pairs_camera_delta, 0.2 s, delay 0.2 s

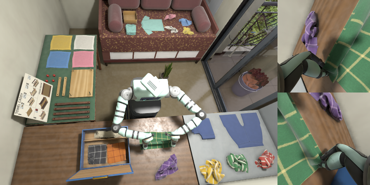R 36 505 1476, -38 14 92, 12 99 -10, 0, tips 12 39 103, 22 39 105, 2 40 106. L 331 492 1513, 14 11 98, 1 -99 11, 0, tips 9 -34 105, 18 -41 105, 4 -44 106. Base. Camera 1580, 9 -45 -89

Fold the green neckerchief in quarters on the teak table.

R: position x=+0 y=+17 z=+10 rotation rx=-0.5 ry=+0.2 rz=+0.0 grip=+1 thumb thumb_x=+2 thumb_y=+13 thumb_z=-6 index index_x=-6 index_y=-9 index_z=-4 middle middle_x=+3 middle_y=-7 middle_z=-4 | L: position x=+0 y=+17 z=+10 rotation rx=-0.4 ry=+0.0 rz=+0.0 grip=+1 thumb thumb_x=+6 thumb_y=-20 thumb_z=-8 index index_x=-2 index_y=+12 index_z=-6 middle middle_x=+0 middle_y=+8 middle_z=-5 | base forward=+0 left=+0 turn_left=+0.0
